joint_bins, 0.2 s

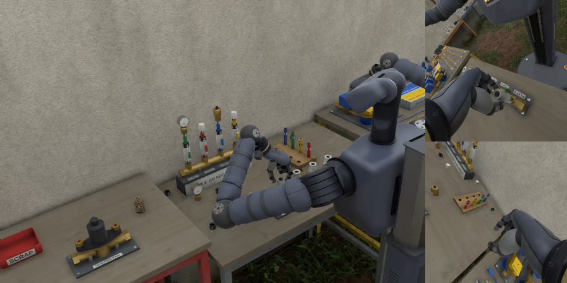R joints 93 81 -73 103 100 -72 -7, 499 -389 254, 0 1 -100, 87 49 0, 17, tips 15 25 125, 15 70 125, 7 43 74, -10 41 66, -22 39 60. L joints 53 40 -42 115 104 -99 -52, 383 124 145, 0 0 -100, 51 86 0, 17, tips 15 -24 124, 15 -70 125, 6 -44 74, -10 -40 66, -21 -39 59. Torso joints 595. Base. Camera -756 1034 1173, 75 -42 -50, -53 -85 -8

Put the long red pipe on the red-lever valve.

128 128 128 128 128 128 128 45 128 128 128 128 128 128 128 128 128 128 128 128 128 128 128 128 128 128 128 128 128 128 31 128 127 129 128 129 128 128 128 128 128 128 128 128 128 128 128 128 128 128
